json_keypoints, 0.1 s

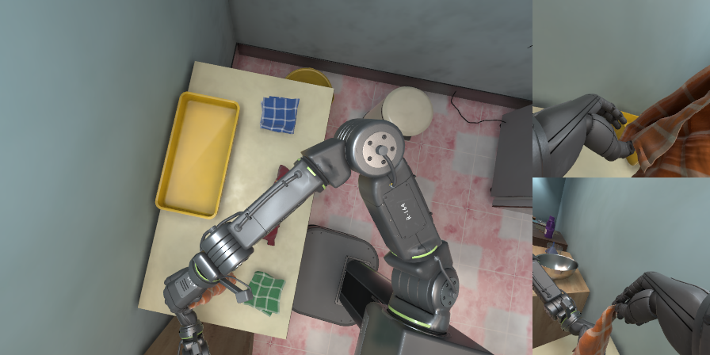R 519 -35 366, 1 47 -88, 70 63 34, 0, tips 13 44 101, 19 46 107, 3 37 105, -11 38 102, -23 40 92. L 563 -9 148, -11 -98 -14, -99 12 0, 29, tips 13 -19 104, 17 -60 106, 3 -60 105, -11 -61 102, -24 -63 92. Base. Camera 418 -282 995, 2 -7 -100, -96 -27 0
{"right": {"points": [518.6, -91.2, 471.9, 512.5, -40.9, 362.7, 526.4, -28.3, 369.6], "thumb": [12.8, 43.5, 101.3], "index": [18.6, 46.3, 106.7], "middle": [3.3, 37.1, 104.9], "ring": [-10.7, 38.1, 102.3], "little": [-23.3, 40.2, 91.9]}, "left": {"points": [577.0, 109.3, 164.7, 539.1, -5.9, 147.8, 587.6, -11.5, 147.9], "thumb": [13.0, -18.6, 104.3], "index": [17.4, -60.0, 105.6], "middle": [3.0, -60.2, 105.4], "ring": [-10.6, -61.0, 101.8], "little": [-23.5, -62.6, 91.8]}, "base": [0.0, 0.0, 0.000]}

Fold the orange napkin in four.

{"right": {"points": [518.7, -91.3, 472.0, 512.5, -41.0, 362.7, 526.5, -28.4, 369.6], "thumb": [16.3, 62.8, 89.6], "index": [15.8, 26.1, 97.5], "middle": [4.2, 30.6, 100.8], "ring": [-10.7, 38.8, 102.2], "little": [-23.1, 41.0, 91.9]}, "left": {"points": [581.1, 110.1, 163.0, 543.0, -5.1, 145.9, 592.0, -10.8, 146.1], "thumb": [13.1, -18.3, 104.3], "index": [17.4, -60.2, 105.6], "middle": [3.0, -60.3, 105.5], "ring": [-10.6, -60.9, 101.8], "little": [-23.5, -62.4, 91.8]}, "base": [0.1, -0.2, 0.000]}
